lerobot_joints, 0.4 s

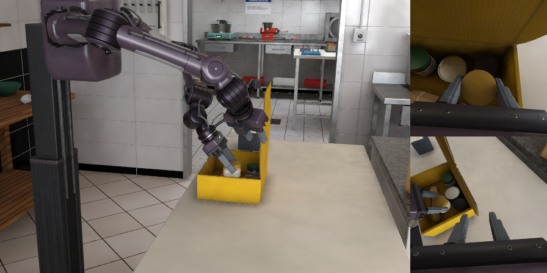R joints 95 45 -119 64 -29 41 -116, 672 -241 250, 27 63 -73, 91 -40 -1, 38. L joints 66 2 -101 68 -43 -52 -41, 583 -69 97, 64 0 -77, 0 -100 0, 57. Torso joints 897. Base. Camera 795 -1591 627, -19 94 -27, 98 20 1
{"right_j1.pos": 95.3, "right_j2.pos": 44.9, "right_j3.pos": -119.3, "right_j4.pos": 63.8, "right_j5.pos": -28.9, "right_j6.pos": 40.9, "right_j7.pos": -116.1, "right_grip.pos": 34, "left_j1.pos": 66.0, "left_j2.pos": 2.2, "left_j3.pos": -100.8, "left_j4.pos": 67.7, "left_j5.pos": -43.4, "left_j6.pos": -52.2, "left_j7.pos": -41.4, "left_grip.pos": 52, "t1.pos": 897.4, "forward.pos": 0.0, "left.pos": 0.0, "turn_left.pos": 0.0}

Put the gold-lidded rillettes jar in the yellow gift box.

{"right_j1.pos": 95.3, "right_j2.pos": 44.9, "right_j3.pos": -119.3, "right_j4.pos": 63.9, "right_j5.pos": -28.9, "right_j6.pos": 40.8, "right_j7.pos": -116.1, "right_grip.pos": 34, "left_j1.pos": 63.2, "left_j2.pos": -0.8, "left_j3.pos": -106.5, "left_j4.pos": 60.2, "left_j5.pos": -34.8, "left_j6.pos": -48.7, "left_j7.pos": -44.6, "left_grip.pos": 43, "t1.pos": 897.5, "forward.pos": 0.0, "left.pos": 0.0, "turn_left.pos": 0.0}
